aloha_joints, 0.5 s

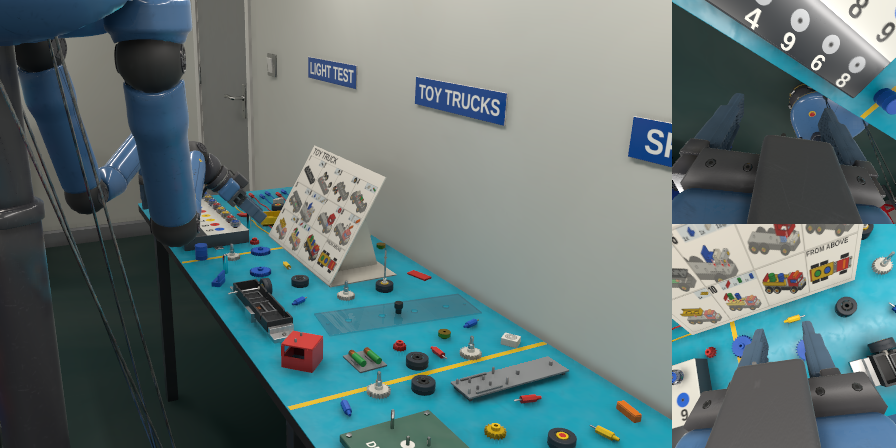R joints -48 17 92 -44 -95 68, 521 45 151, 61 -35 -71, -49 -87 0, 44. L joints 27 11 104 0 -115 -27, 448 401 104, 0 0 -100, 0 -100 0, 94. Torso joints 671. Base. Camera -559 -1244 668, 69 65 -31, 69 -73 1
[0.465, 0.199, 1.812, 0.000, -2.010, -0.465, 1.00, -0.838, 0.299, 1.609, -0.767, -1.663, 1.182, 0.47, 0.671, 0.000, 0.000, 0.000]

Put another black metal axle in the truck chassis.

[0.463, 0.196, 1.820, -0.001, -2.013, -0.463, 1.00, -0.838, 0.295, 1.617, -0.767, -1.664, 1.181, 0.47, 0.671, 0.075, 0.099, -0.077]
